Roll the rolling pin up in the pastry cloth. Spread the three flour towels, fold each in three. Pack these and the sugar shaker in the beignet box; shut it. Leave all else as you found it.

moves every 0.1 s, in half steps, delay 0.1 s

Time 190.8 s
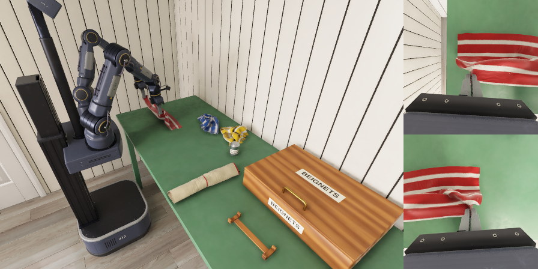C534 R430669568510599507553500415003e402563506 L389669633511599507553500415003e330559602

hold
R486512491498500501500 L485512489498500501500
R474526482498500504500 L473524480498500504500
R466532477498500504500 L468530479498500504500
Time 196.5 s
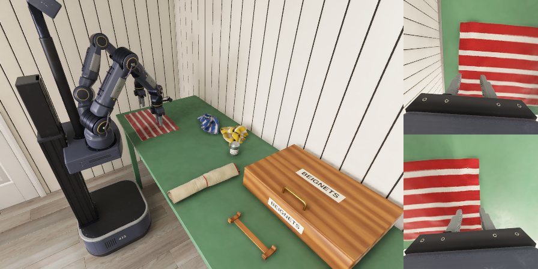C534 R429685562500600500553500415040e409569512 L384685634500600499553500415044e342566608

R560516538 L565514535
R562516539 L567514535502500499504
R562516539e537548527 L566516536
R556514536e533546525 L561514533
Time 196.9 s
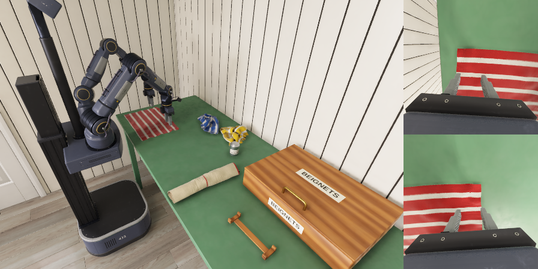C534 R443689570500600500553500415046e416577519 L399689642499600500553500415048e352574613

R536510523e520532518 L540508521
hold
hold
hold
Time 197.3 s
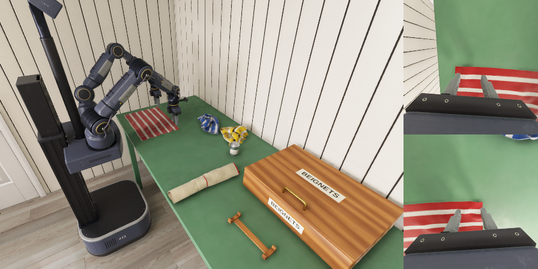C534 R451691576500600500553500415046e421584522 L408691647500600500553500415048e358580615

R499506498491500511500 L498506501493500510500
R499512498483500524500 L498514504485500523500
R502516499482500530500 L498518504482500530500
R500516497482500530500 L497514502482500530500
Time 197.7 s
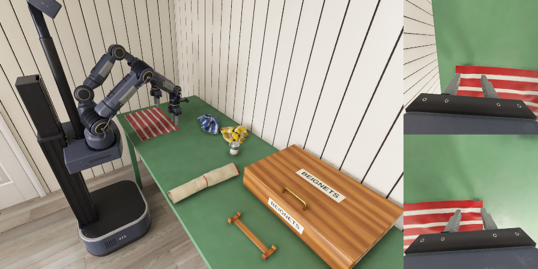C534 R451692576491599494553499415046e423588524 L407692647492599495553500415048e361584617

R498514497482500530500 L497512500481500528500
R499512498481500528500 L497514502481500528500
R499512498481500528500 L497514502481500528500
R498512497484500526500 L497512502483500527500
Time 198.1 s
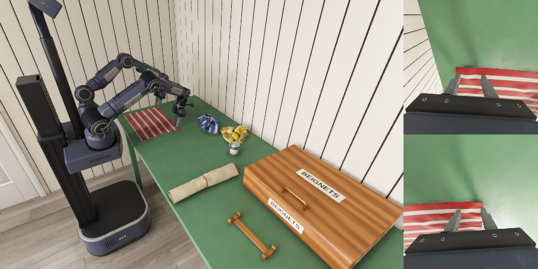C534 R451696576467592479553500415046e430608532 L407696648467592479553500415048e372604621

R498510497490500517500 L497510500490500517500
R498508497 L496508498
R498508497 L498504497500500500500
R498508497 L499506498
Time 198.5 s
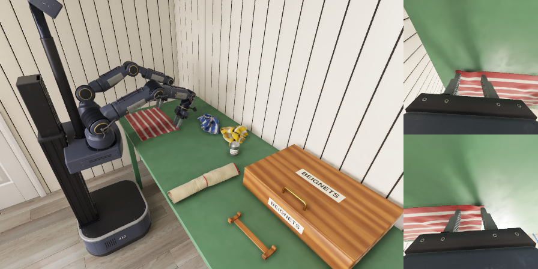C534 R451698576458586473553500415046e431615535 L407698649458587473553500415048e375611622

R499508498 L499508498
R500508500 L499508498
hold
R499506498 L499506498
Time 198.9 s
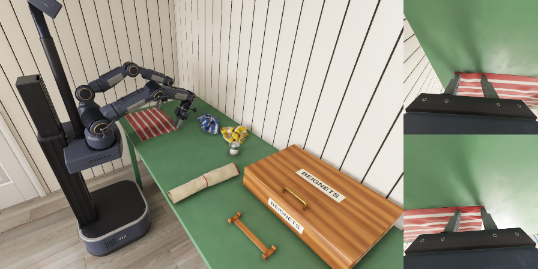C534 R451699575458587473553500415046e431617535 L407699649458587473553500415048e375612623

hold
hold
R497506500500500500497 L499506496500500500496
R497506502500500500494
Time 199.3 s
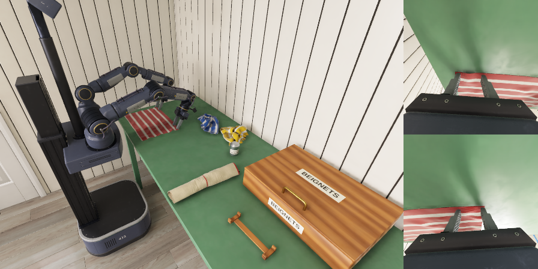C534 R451699575457586473553500415046e431617535 L407699649458587473553500415048e375613623

L501506494500500500494
R495506504 L503506493
R496506501502500499495 L501506494500500500494
R495506504 L500506493
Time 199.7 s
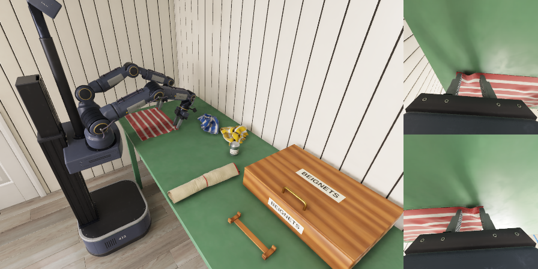C534 R451699576457586474553500415036e431617536 L408699648457586473553500415037e376613622

R496506501499500498496 L500506493502500499495
R494504502
R494504502500500500496 L501506494500500500496
L500506493
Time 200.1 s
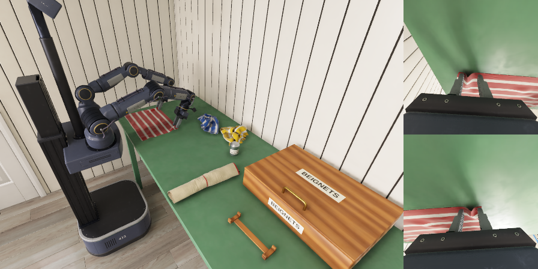C534 R450699577458587473553500415028e430617536 L408699647458587473553500415028e376613622

R496504501500500500496 L500506493500500500496
R494504502
R494504502500500500496 L501504494502500499496
R495504504 L501504492
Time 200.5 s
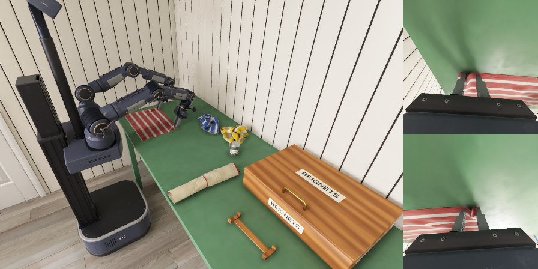C534 R450699578457586473553500415021e430618537 L408699647458586473553500415021e376613622

R496504501500500500495 L500504493500502500496
R494504502 L501504494
R496504501499500498496 L499504496500500500496
R495504504 L500504493
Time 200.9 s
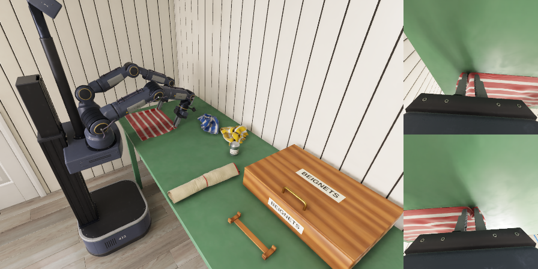C534 R449699579457586473553500415012e430618537 L409699646457586473553500415013e377613621

R496504501500500500497 L501504494500500500496
R496504501 L501504494
R496504501502500499497 L500504493502500499497
R495504504 L500504493
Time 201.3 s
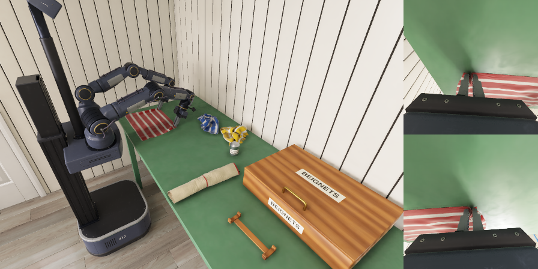C534 R449699579457586473553500415003e430619538 L409699645457586474553500415004e377613621

R495504504500500500497 L500504493499500498497
R495504504 L501504494
L501504494
R496504501502500499504 L499504496500500500504
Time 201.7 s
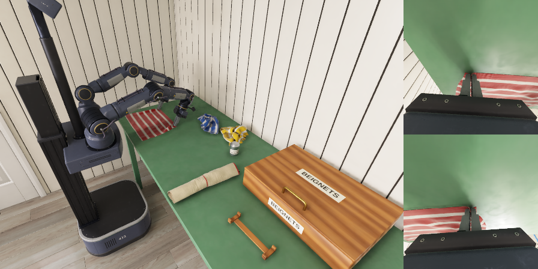C534 R449699580457586473553500415002e429619538 L410699644458587473553500415003e377612621

R496504498 L499504496
hold
hold
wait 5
R496496498502500496500 L498496497504500495500
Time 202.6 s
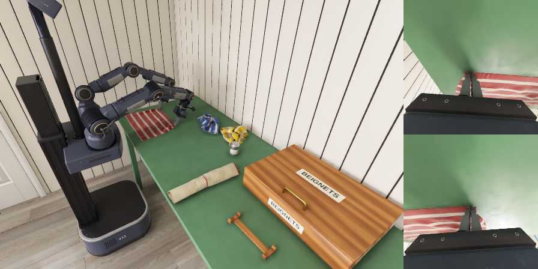C534 R449699580458587474553500415003e429618538 L410699644457587473553500415003e377612621

R495488496506500491500 L496488495506500491500
R494482495506500488500 L495480496506500488500
R495478496506500488500 L495478496506500488500
R495478496507500490500 L496480498507500490500
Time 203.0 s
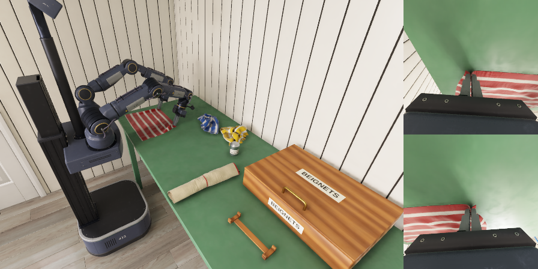C534 R448698580462590476553500415003e429611536 L409697644462590476553500415003e375606620

R496480495507500490500 L496480498507500490500
R494482495508500487500 L494482495508500487500
R491484494509500486500 L490484493509500486500
R490484493510500483500 L490484493511500485500
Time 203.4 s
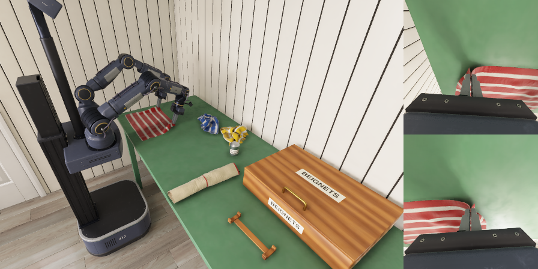C534 R447694579470594481553500415003e427601532 L409694644470594481553500415003e370596618

R490484493510500483500 L490484493512500482500
R490484493511500485500 L490484493510500483500
R491486491511500485500 L491484494510500483500
R493486493510500483500 L491484494511500485500
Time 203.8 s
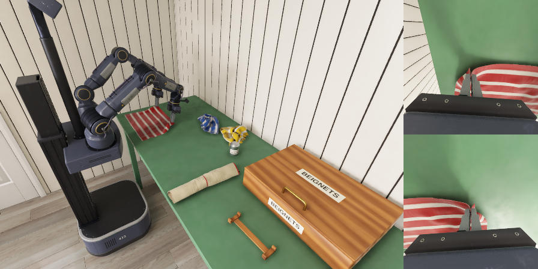C534 R445690578482598489553500415003e423590527 L406690642483598489553500415003e363585615

R491484494510500483500 L490484493511500485500
R487486492512500482500 L487486492512500482500
R486488491513500481500 L486490491512500479500
R487490489512500479500 L485490489512500479500
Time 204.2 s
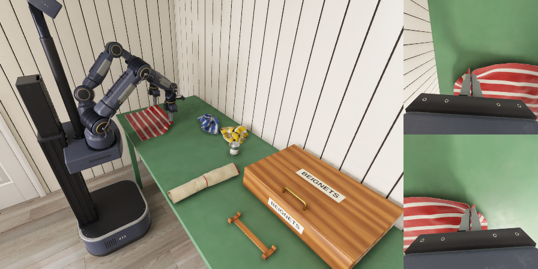C534 R443688577495600497553500415003e418582523 L405688641495600497553500415003e356577613

R486490491513500481500 L485490489512500482500
R486490491513500481500 L486490491512500482500
R486490491513500481500 L486490491513500481500
R486490491510500480500 L485488489513500481500
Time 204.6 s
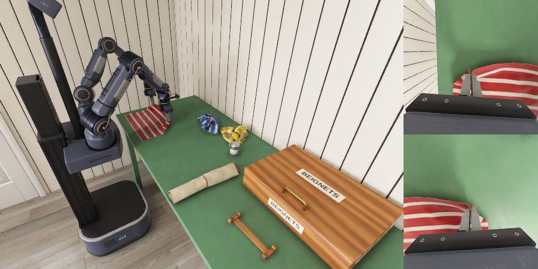C534 R440686575509599507553501415003e411573519 L402686639510599506553500415003e349570610

R485490489510500480500 L485488489513500481500
R485492489512500482500 L485492489512500482500
R485496489510500483500 L485496489510500483500
R485498489510500483500 L485498489510500483500
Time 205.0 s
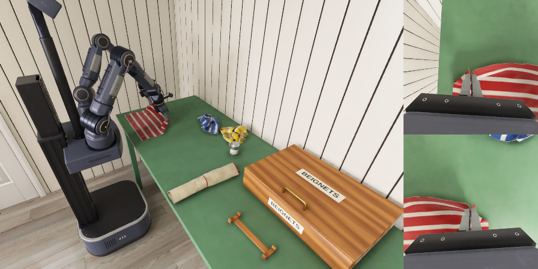C534 R437684573525595516553500415003e399566520 L398684637526595516553500415003e341564605

R485496489510500483500 L482498488511500485500
R483496487510500483500 L482496488511500485500
R482498488510500483500 L483496490510500483500
R482498488510500483500 L483496490510498483500
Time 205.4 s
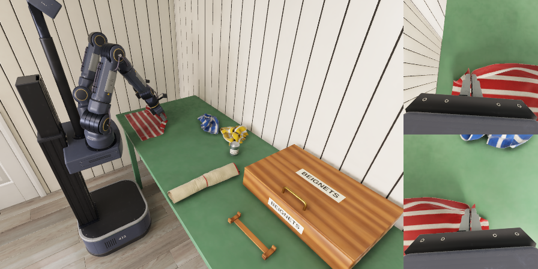C534 R434683571535591522553500415003e388564524 L395683635536591522553500415003e340562602

R485498489510500483500 L482496488511498485500
R485500489508502487500 L483500487509500489500
R485502489507502490500 L483504487506500491500
R485504489506500491500 L485504489506500491500
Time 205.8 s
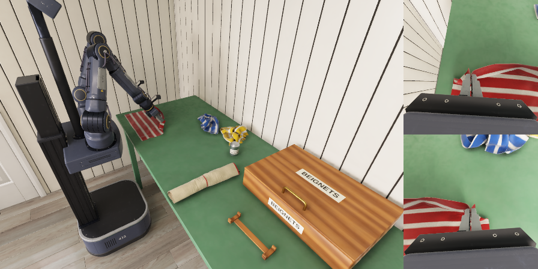C534 R430683569545585528553500415003e367567534 L391683633546584529553500415003e340561598

R485504489504500492500e435532532 L485504489506500491500
R485504489504500492500e438534530 L483504490504500492500
R485504489504500492500 L483504490505500494500
R483504487506500491500 L483504487505500494500
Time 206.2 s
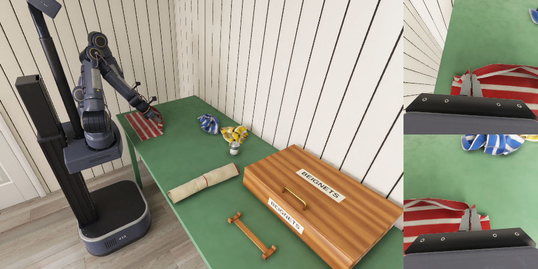C534 R427684567550581531553500415003e353573541 L388684631551580531553499415003e342562598

R483504487504500492500 L485504486504500492500
R485508489504500495500 L483508487505500494500
R485512489502500496500 L483512487
R485516486502500496500 L483514487502500496500
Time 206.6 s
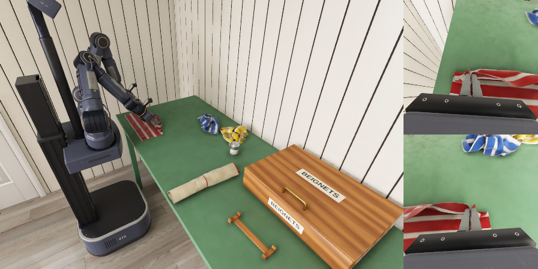C534 R424686565555577534553500415003e342581545 L385686629555576534553500415003e346564599

R483514487 L483514490
R485514489502500499500 L482514488
R485512489502500499500 L485512489502500499500
R490508493502500499500 L490506490
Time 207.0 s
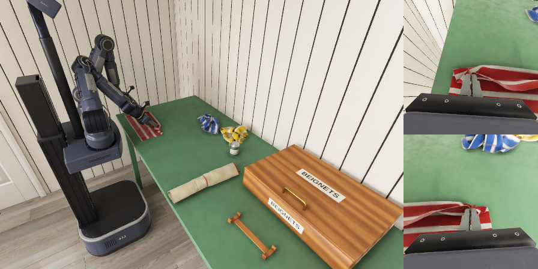C534 R420689562556575535553500415003e334588548 L381689626556575535553500415003e352568602

L496502495
hold
hold
hold
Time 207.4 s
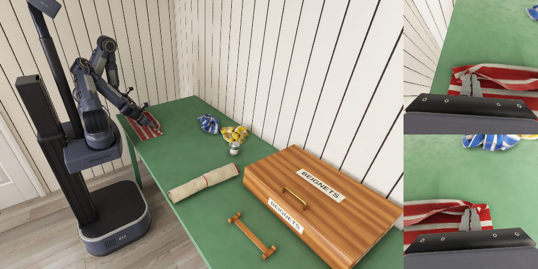C534 R419690562557575535553500415003e333589549 L380690626556575535553500415003e353569602

R501500494 L497500500
R503502493 L497502502
R504504492 L497502502
R503502490500500500510 L498502501502500499510
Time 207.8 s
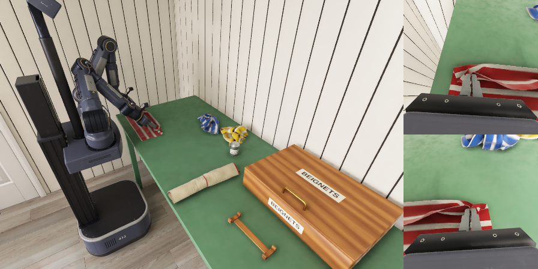C534 R420690561557575535553500415003e334590549 L380691626556575535553500415003e353569603

R503500488500500500509 L495500504502500499509
R505498489500500500521 L492498506500500500521
R506498488 L491496509
R505498486502500499532 L491496509500500500533
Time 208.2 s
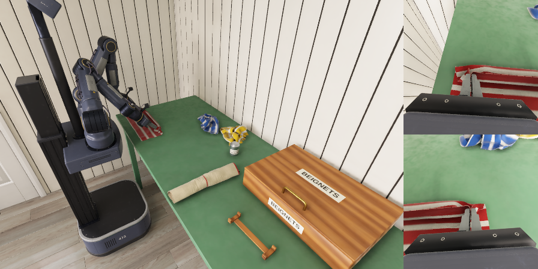C534 R421691559556575535553500415009e335590550 L378691628557574535553500415008e353570604

R505498486e500510507 L493496507
R502494486498500501508e504498499 L489496505500500500508
R491484484494500509500e523452474 L483484497496500508500
R480474480490500517500e544406441 L473472487490500517503
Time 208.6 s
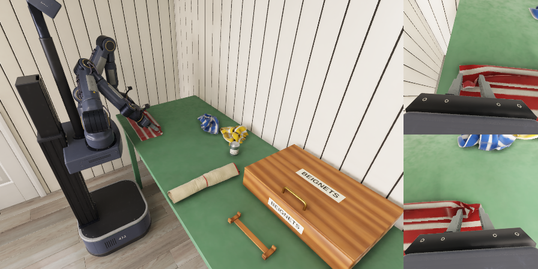C534 R422690557556575535553500415038e336591551 L376690630556575535553500415038e350569606

R475468476488500518500e561390417 L470466482488500518500
R475468479487500519505 L470468482488500521500
R473474483485500523500 L474472484486500525500
R477478485483500527503 L477474482483500527505
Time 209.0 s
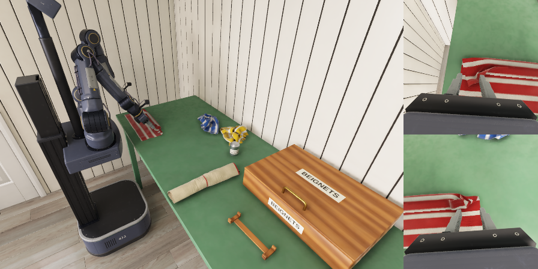C534 R416684553544586527553500415043e348569534 L370683627544585528553500415041e331559599

R478476486483500527500 L479476481481500528500
R481470487483500527500 L479476481482500530503
R478470486481502528500 L476476480482500530500
R476476488483500527500 L477478482483500527500
